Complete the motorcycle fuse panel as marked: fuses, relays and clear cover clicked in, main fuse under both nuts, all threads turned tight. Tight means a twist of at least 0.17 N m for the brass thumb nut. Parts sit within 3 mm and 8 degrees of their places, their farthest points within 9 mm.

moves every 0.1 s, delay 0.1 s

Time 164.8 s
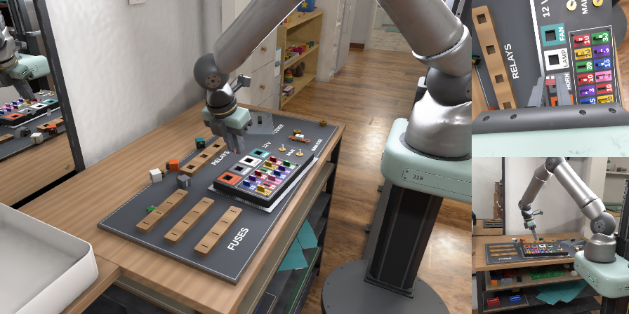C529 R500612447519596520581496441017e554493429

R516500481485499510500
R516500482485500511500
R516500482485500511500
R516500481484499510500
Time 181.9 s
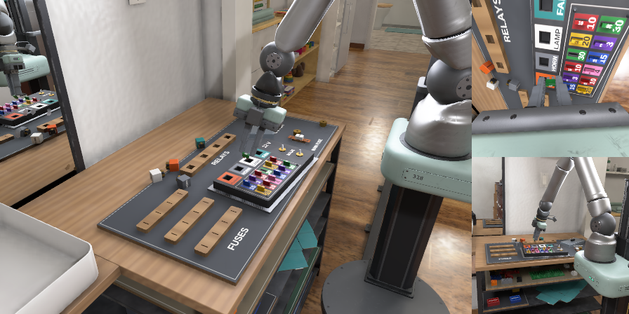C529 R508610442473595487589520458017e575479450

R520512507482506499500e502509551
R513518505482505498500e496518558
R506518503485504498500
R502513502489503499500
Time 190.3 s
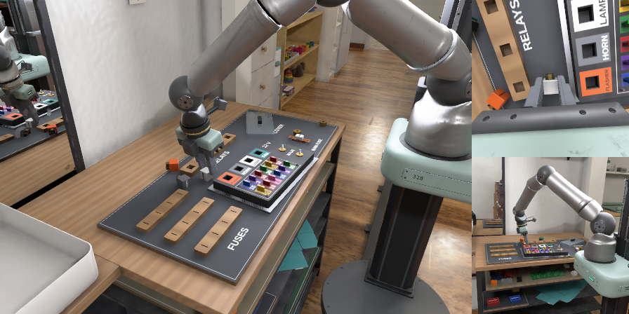C529 R480626446516597520579500438024e540511424

hold
R499501500500500500500
hold
R500501500500500500510
R500501500500500500509
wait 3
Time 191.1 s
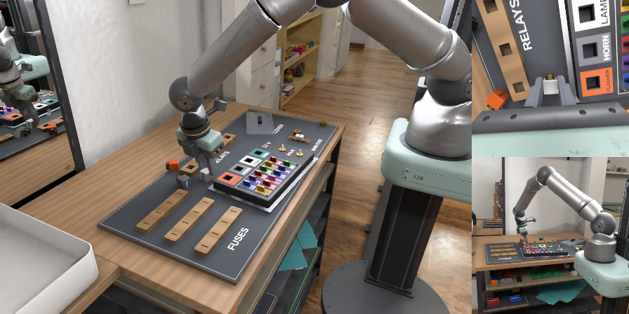C529 R480626446516597521579500438027e540512424

hold
hold
hold
R500493500504500497500
R500486500508500494500
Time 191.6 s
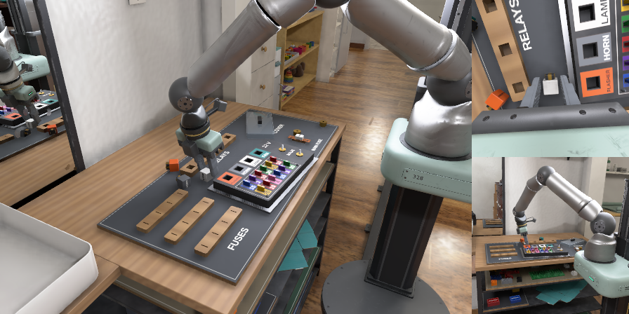C529 R480626446517596521579500438033e540512423

R499487499511500491500
R499491499513500489500
R498495497515500489500
R498498497515500489500
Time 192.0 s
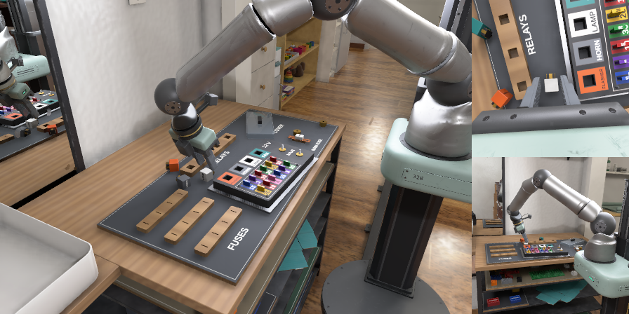C529 R479621446530588538579500438033e537521415

R497501496514500489500
R497501497514500489500
R498501497513500490500
R499501499511500492500
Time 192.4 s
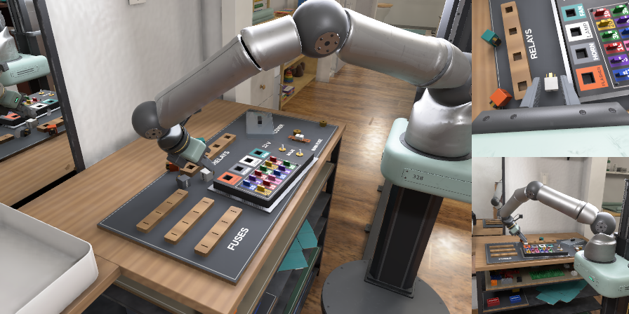C529 R478621444543571555579500438033e532537410

R500501500506500496500
hold
hold
hold
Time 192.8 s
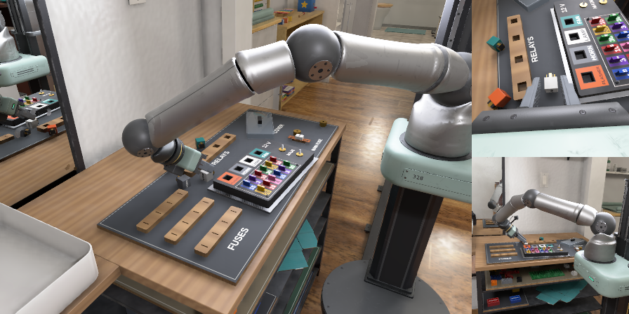C529 R478621444547565560579500438033e531541409

R500506499
R500512499500500499500
R499514500
R500512501500500500500
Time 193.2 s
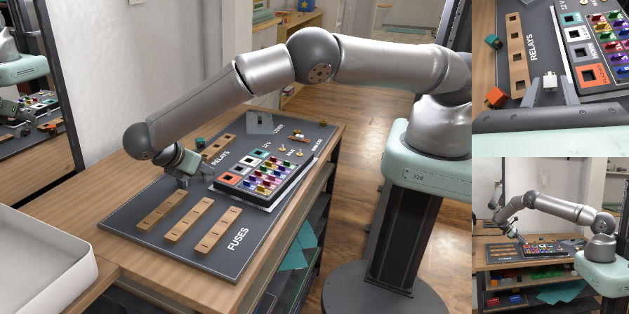C529 R478624444548564560579500438033e530545410

R500509500
R500506500
hold
hold
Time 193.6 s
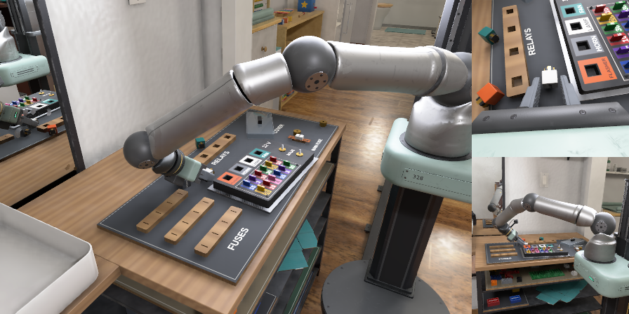C529 R478628444548564560579500438033e530547410

R500500500
hold
R500500500500500500467
hold
hold
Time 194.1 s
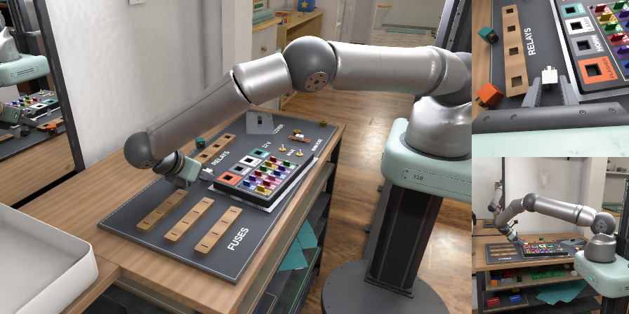C529 R478628444547564560579500438024e530547410

hold
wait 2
R500493500496500503500
R500486500492500506500
R502478501488500508500e512455503
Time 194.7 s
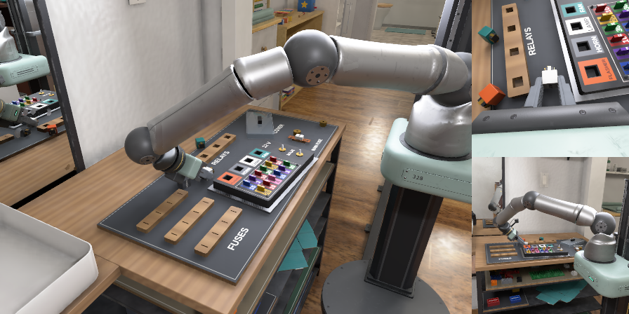C529 R478624444543572555579499438024e531539410

R504474502486499509500
R508472503485499510500
R511476504484500510500
R513483505484500510500
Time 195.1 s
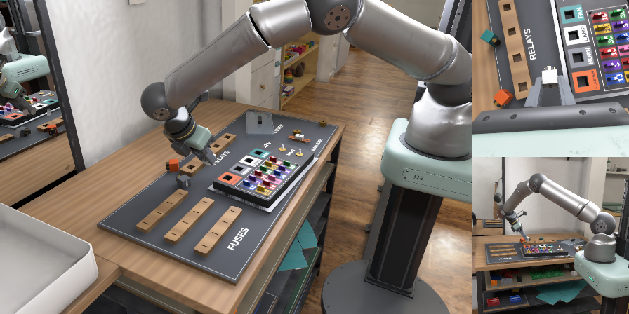C529 R481613445532586539579498439024e539516415

R514490506485499510500
R515494507485499510500
R515497506485500510500
R516499507485500510500
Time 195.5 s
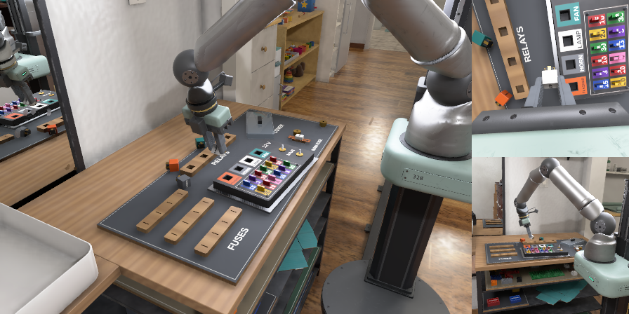C529 R488611448517597518580497441024e549499426

R516500507485499510500
R515499507485499510500
R515499506485499510500
R516500507485499511500
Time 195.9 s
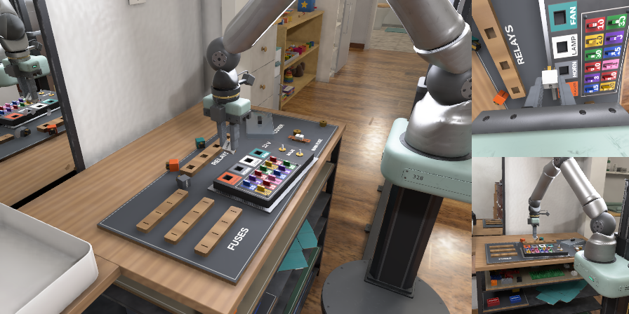C529 R495610451501600495582496443024e558489440

R516500507485499511500
R515500507484499510500
R515500507484499510500
R514500506485500511500
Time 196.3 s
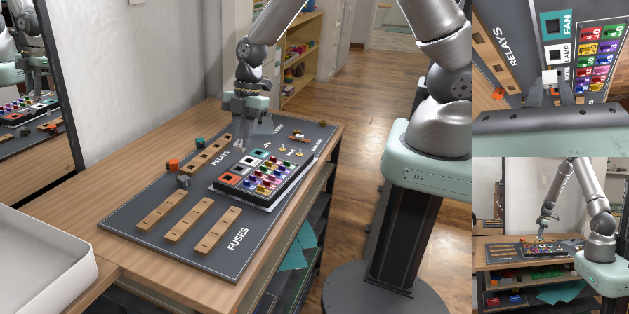C529 R503611454483594469583497444024e567485457

R512501505485499511500
R508505504485499511500
R505510503486499511500
R503511501489499509500
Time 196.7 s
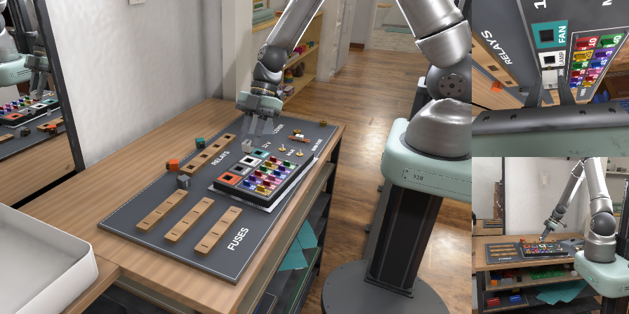C529 R506613455470582452584499445024e572488477

R501510500492500506500
R500506500496500503500
hold
hold
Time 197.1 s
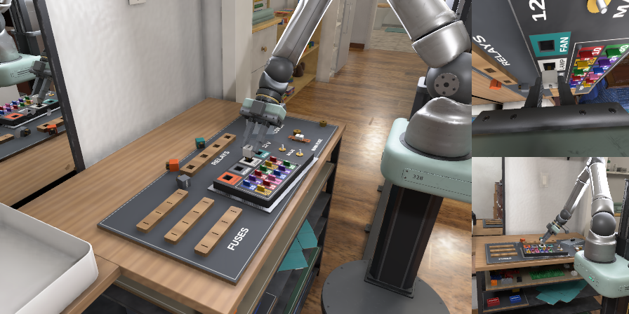C529 R506616455465577446584500446024e573493486

R499502500
R499505500
R500506500
R500506500
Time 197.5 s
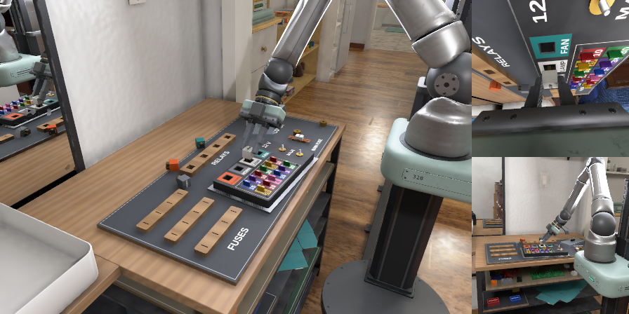C529 R506617455465577446584500446024e572494487

R500506500
R500508500
R501511500
R500512500
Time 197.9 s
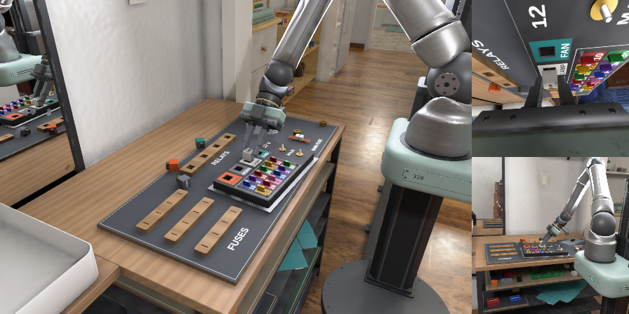C529 R506618455465576446584500446024e572495488

R500514500
R499516500
R499516500
R500512500
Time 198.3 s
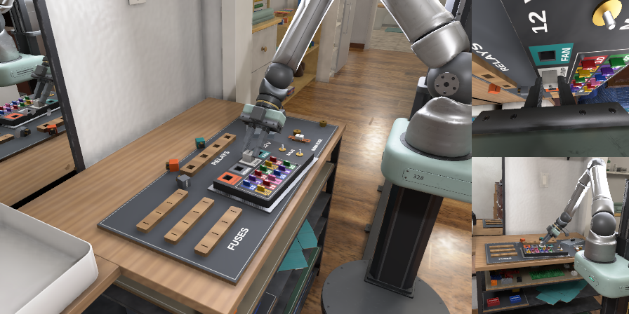C529 R506620455465576445584500446024e571497490

R500506500
R500500500
R500499500
hold
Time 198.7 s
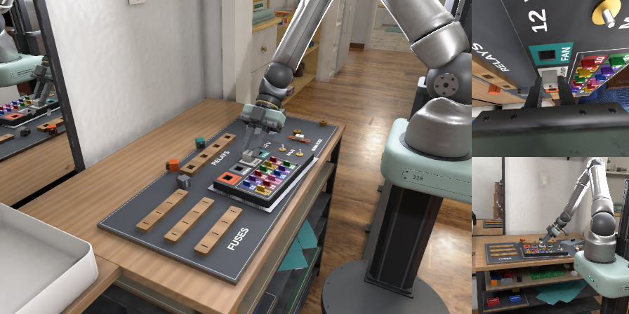C529 R506620455465577446584500446024e571496488

hold
R500499500500500500510
R500499500500500500509
R500499500
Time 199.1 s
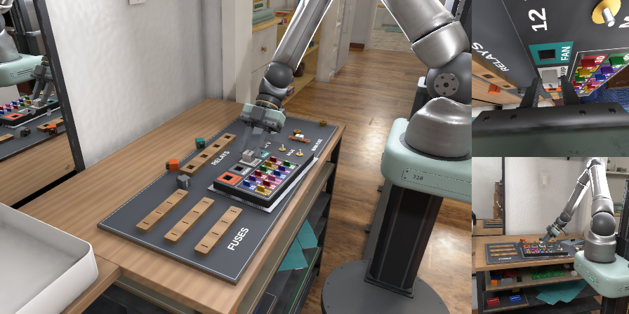C529 R506619455465577446584500446033e571496488

hold
hold
hold
R500493500499501496500
R499486501498503492500
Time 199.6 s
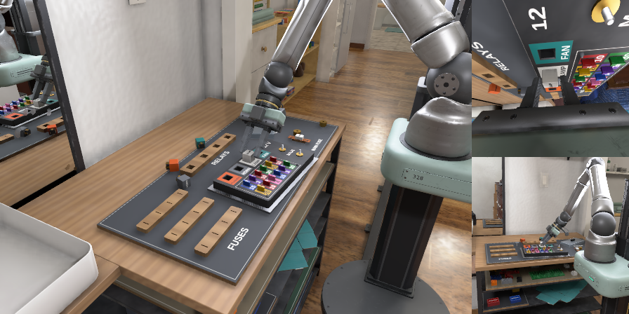C529 R506619455466577446584499446033e571494486

R495483504498504490500
R491483508498504487500
R485489514498504486500
R479496520499505486500
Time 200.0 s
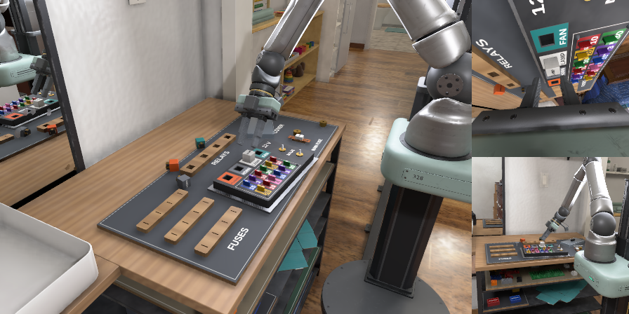C529 R503611458476580445579483441033e567491477

R474500526499505486500
R470500528499505486500
R468501530499506486500
R468501530499506487500
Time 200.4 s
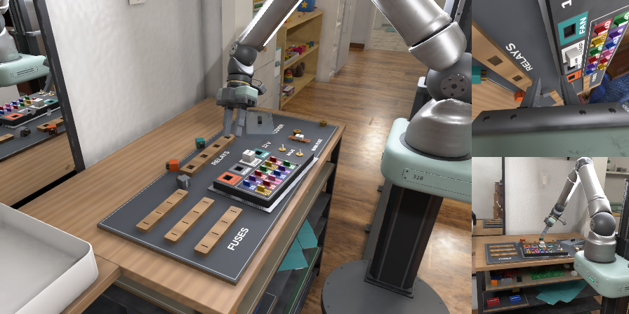C529 R489611472491583445567464435033e556501477

R468501530500505487500
R468502530500505487500
R471506527500506487500
R476510523501506487500
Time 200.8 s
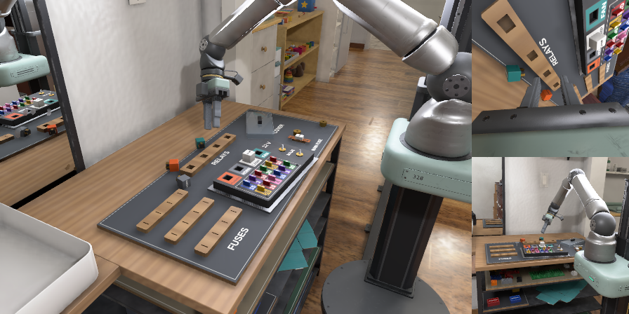C529 R477612483503583445554452431033e544520480

R482516516501505487500
R488520510501505487500
R494518505501504490500
R498512501502506492500
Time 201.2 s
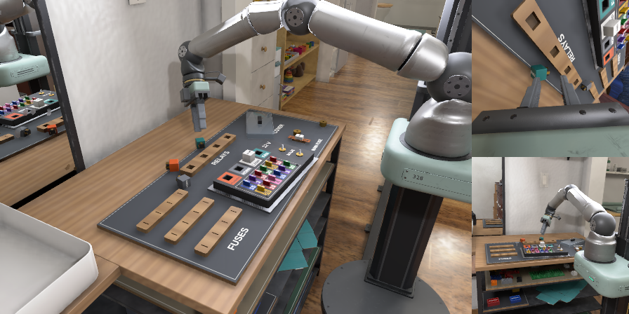C529 R471619490516582445538444427033e536541482

R500506500505520485500
R500502500508536476500
R500500500509543471500
R500500500510544470500
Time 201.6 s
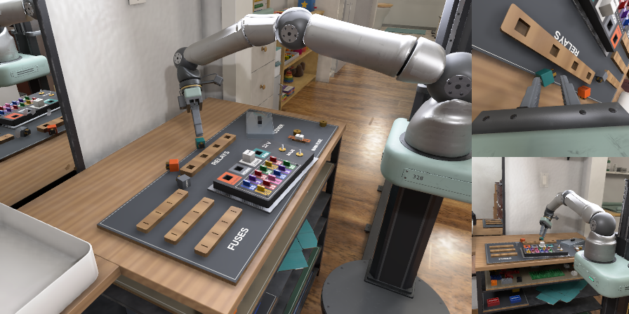C529 R471621490518582445491446416033e534544480

R499500500510544471500
R500500500510545471500
R500500500510544471500
R500500500509541473500
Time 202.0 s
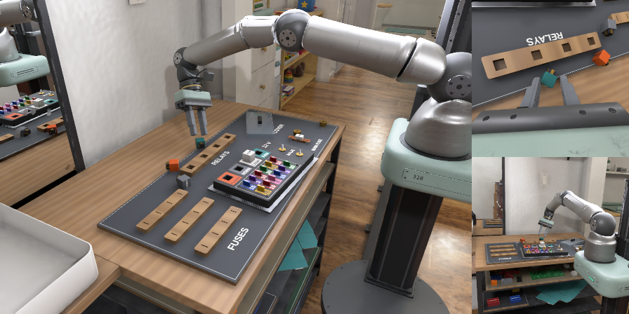C529 R471621490518582445421479442033e533544477

R500500500506526483500
R500500500502509494500
hold
hold
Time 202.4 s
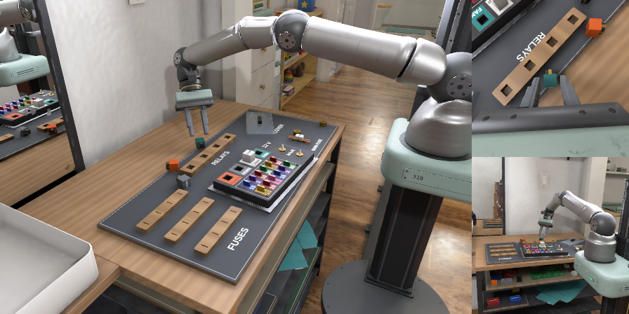C529 R471621490518582445405500469033e533544476

R500506500
R500512501
R500513501
R500512500
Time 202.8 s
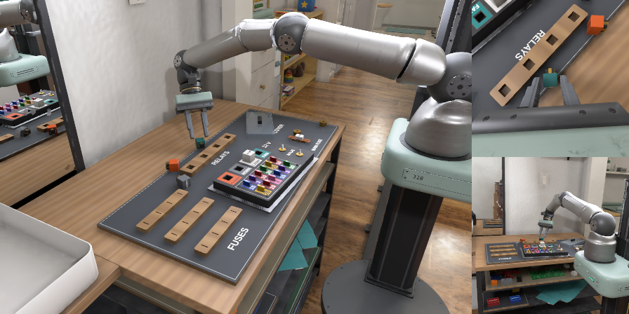C529 R471625490518582445405500469033e532547477

R500509500
R500506500
hold
hold
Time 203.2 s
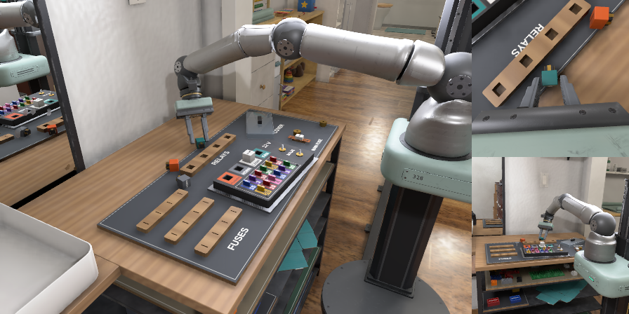C529 R471628490518582445405500469033e532549477

hold
R500500500500500500467
hold
hold
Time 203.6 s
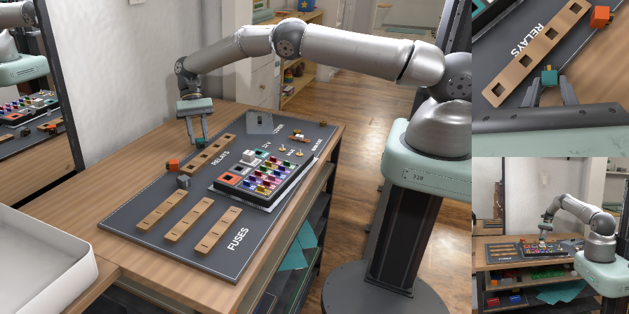C529 R471628490518582445405500469024e532549477

hold
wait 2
R501493500
R501486500
R500483500
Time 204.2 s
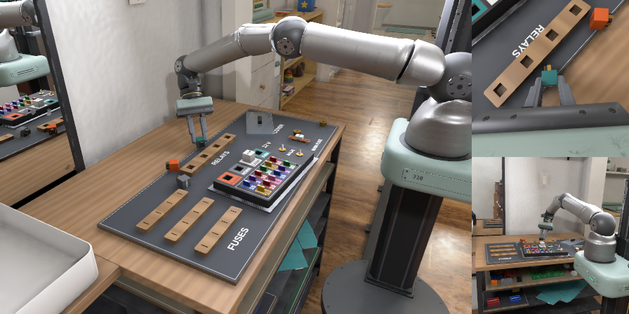C529 R471625490518582445405500469024e532546477

R499485500499497502500
R500490500496481512500
R500496500492464524500
R500500500490457529500
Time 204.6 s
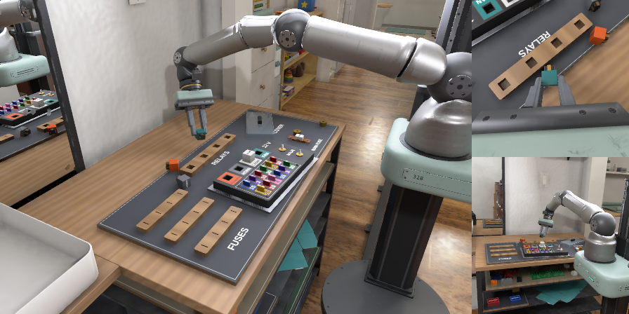C529 R471621490518582446420480444024e533543478

R500501501490456529500
R500500500490456529500
R500500500490456529500
R500500500490456529500
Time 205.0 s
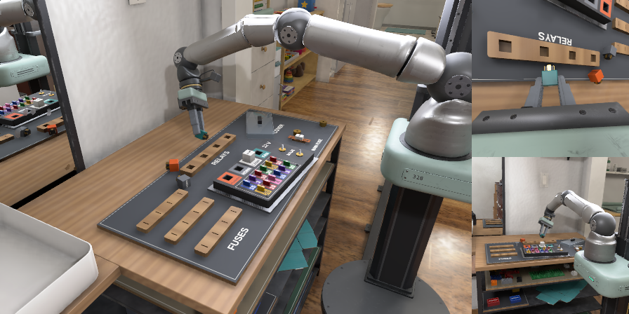C529 R471621490518582445487447416024e535543481

R500500500490456530500
R500500500490456530500e502498503
R501498499491459528500
R504494497494475521500
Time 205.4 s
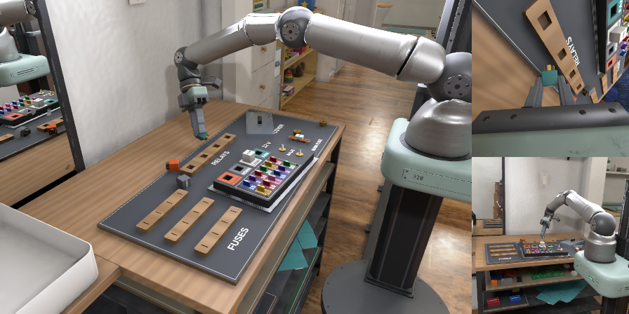C529 R471621490518582445562447442024e536542482

R510487495496492515500
R518480491496500513500
R525476486496502513500
R532475482496502513500
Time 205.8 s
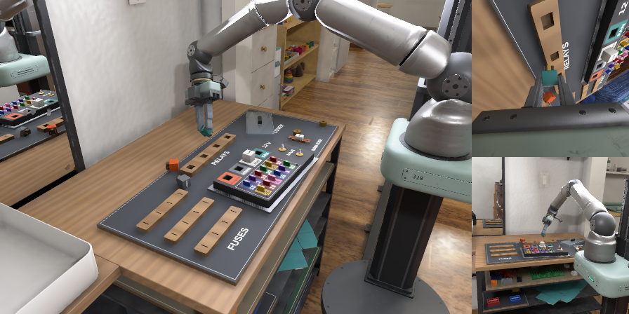C529 R478613486502581441576460448024e546520484

R537477479496501513500
R538484479496501513500
R539490479496502513500
R539496479495502513500
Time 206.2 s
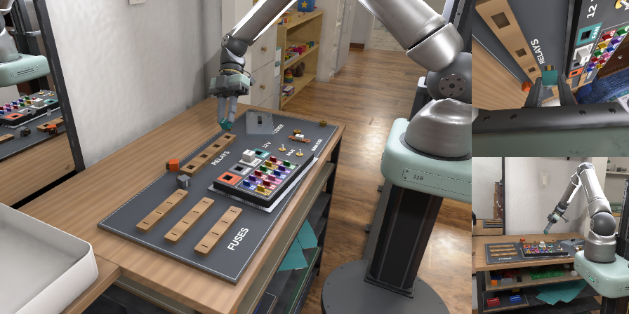C529 R494605476484576437581474448024e563499484

R538500479495501513500
R533505481496501513500
R528510484496501513500
R520517489496501513500
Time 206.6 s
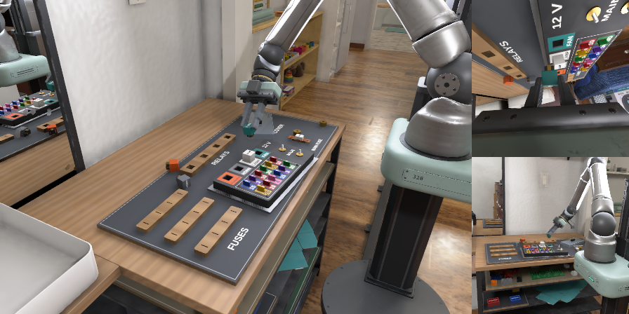C529 R509607468468567433584488447024e576493489

R513520493496502513500
R507517496497502510500
R502512499499501507500
R500507500500500504500
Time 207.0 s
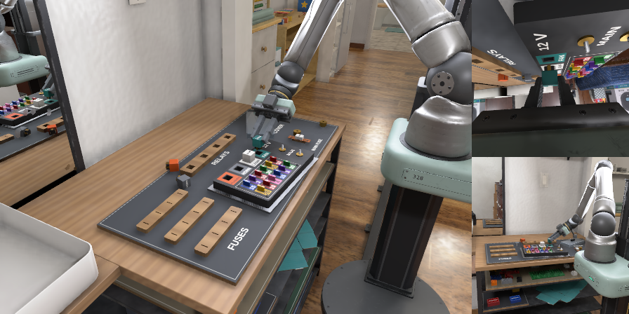C529 R513615466456558432584500445024e579500499

hold
hold
hold
R500502500
R500505500
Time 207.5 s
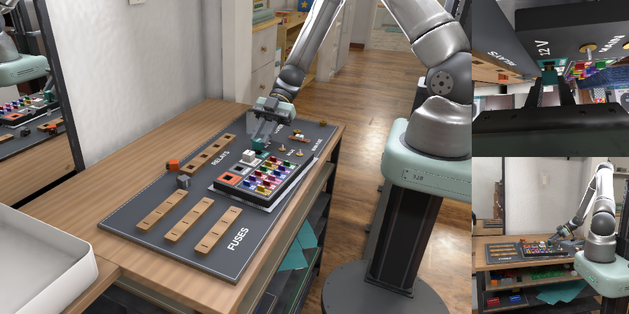C529 R513615466455558432584500446024e579501500

R500506500499500500500
R500506500
R500506500
R500509500
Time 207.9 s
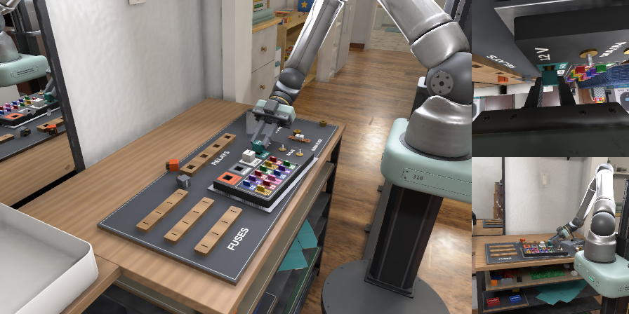C529 R513617466455557431584500446024e578503502

R500511500
R499512500
R499515499
R499516499
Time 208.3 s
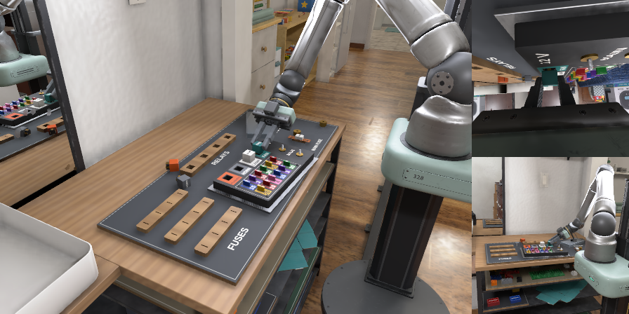C529 R513618466455555430584500446024e578505504

R499513499
R499512500
R499506500
R499501499
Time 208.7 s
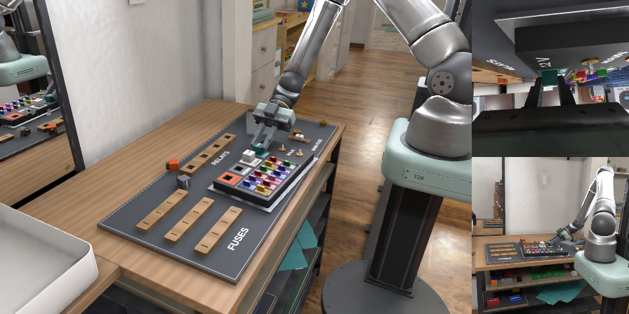C529 R513619466455555430584500446024e578505503

R499499499
hold
R500499500
hold
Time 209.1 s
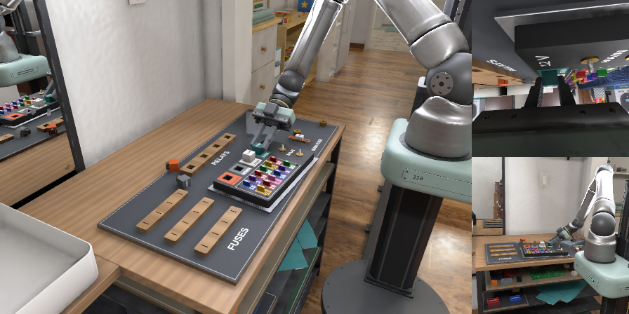C529 R513619466455557431584500446024e578504502

R500499500500500500510
R500499500500500500509
hold
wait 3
R500493500505500501500
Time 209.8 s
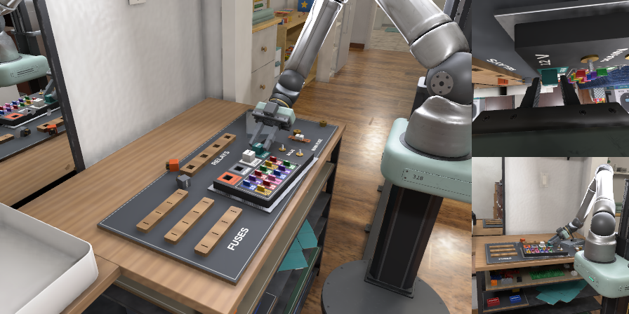C529 R513619466456557431584500446033e578503502

R499486500510499501500
R497482497514499502500
R491482494517499502500
R486487490518499502500
